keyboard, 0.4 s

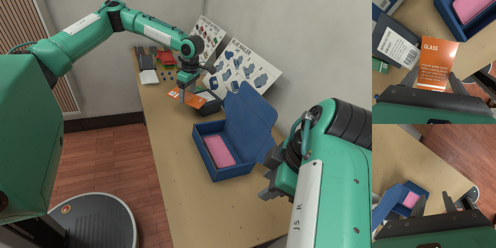R 213 357 202, -4 99 16, -47 12 -87, 44. L 41 441 658, -1 100 -1, -53 -1 -85, 78. Base. Camera 573, 6 68 73, 100 -8 0

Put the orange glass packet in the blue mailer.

L> d55 f3 s82 e17 x10
